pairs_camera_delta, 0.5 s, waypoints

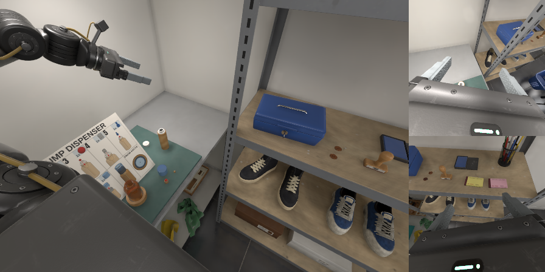R 618 199 277, 37 -12 92, 93 9 -36, 110. L -210 -211 591, 72 7 69, 50 64 -59, 110. Base. Head 33 46. Camera 739, 0 -70 -72

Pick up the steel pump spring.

R: position x=-94 y=+67 z=+151 rotation rx=+1.5 ry=-14.4 rz=-4.5 | L: position x=+0 y=+0 z=+0 | base forward=+0 left=+0 turn_left=+0.0
